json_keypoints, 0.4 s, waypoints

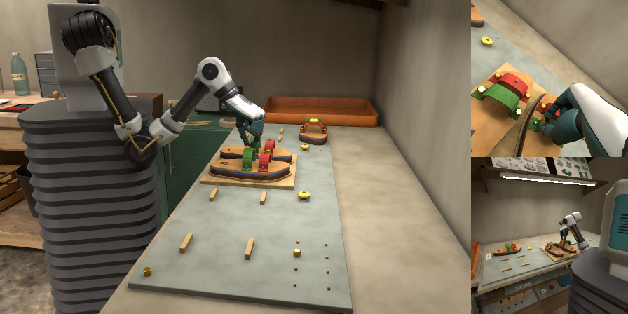R 439 -248 108, 0 0 -100, 94 -35 0, 1, tips 18 34 124, 16 57 126, 7 45 63, -10 43 56, -22 42 51. Base. Camera 227 -1283 429, 15 93 -33, 99 -16 -1
{"arm": {"points": [439.0, -248.4, 228.1, 429.1, -244.7, 108.1, 449.1, -252.2, 108.1], "thumb": [17.6, 34.3, 124.2], "index": [15.9, 56.6, 126.1], "middle": [6.6, 44.8, 63.1], "ring": [-9.9, 43.3, 55.7], "little": [-22.0, 42.1, 50.7]}, "base": [0.0, 0.0, 0.000]}

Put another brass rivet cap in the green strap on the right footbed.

{"arm": {"points": [441.5, -245.0, 206.5, 432.2, -241.7, 86.5, 451.0, -248.6, 86.5], "thumb": [18.3, 47.5, 120.1], "index": [18.2, 42.7, 121.3], "middle": [6.6, 44.8, 63.0], "ring": [-10.0, 43.5, 55.6], "little": [-21.7, 42.1, 50.6]}}
